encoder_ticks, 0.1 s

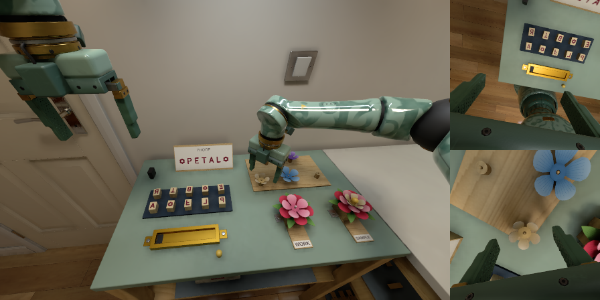R joints 111 46 -105 101 -115 97 -102, 530 -233 67, -1 0 -100, -80 -60 1, 78. L joints 139 31 -98 93 163 -123 95, 490 137 310, 0 0 -100, -18 -98 0, 110. Torso joints 221. Base. Camera 202 -20 465, 75 -18 -63, -24 -97 0
3314,2566,855,3192,738,3146,885,78,3627,2397,934,3106,3904,653,3127,110,221,0,0,2048

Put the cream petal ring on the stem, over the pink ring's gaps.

3304,2567,858,3192,737,3135,890,58,3627,2397,934,3105,3904,653,3127,110,221,0,0,2048
